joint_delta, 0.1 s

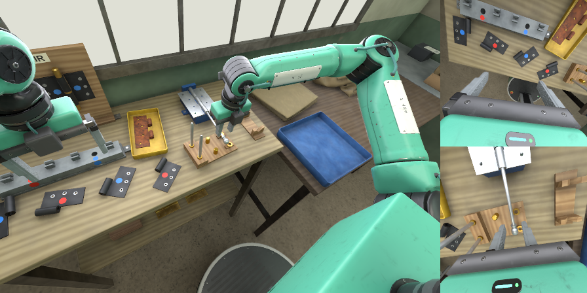R joints 114 31 -103 106 -74 83 -102, 543 -96 71, 6 0 -100, -10 -100 -1, 35. L joints 132 49 -111 98 117 -98 45, 555 296 196, 0 0 -100, 0 -100 0, 110. Torso joints 460. Base. Camera 240 216 552, 42 -43 -80, -58 -80 12

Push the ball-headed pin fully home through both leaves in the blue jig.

R491501493534488488532500 L499500500501499501500500 T501 B500500500
